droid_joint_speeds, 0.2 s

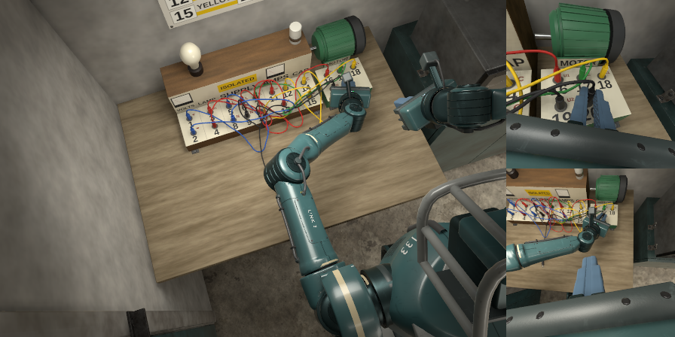R joints 149 25 -105 109 -67 76 63, 400 -41 1260, 53 8 -84, 26 -96 8, 0. L joints 92 3 -121 72 -153 37 98, 656 -69 940, 79 -32 -51, -37 -93 1, 11. Torso joints 411. Base. Camera 80 329 2051, 34 -3 -94, -30 -95 -8

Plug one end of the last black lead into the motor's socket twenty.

[0.00, 0.00, 0.00, 0.00, 0.00, 0.00, 0.00, 1.00, -0.03, -0.03, -0.01, -0.06, 0.05, -0.02, -0.03, 1.00, 0.000, 0.000, 0.000, 0.00]
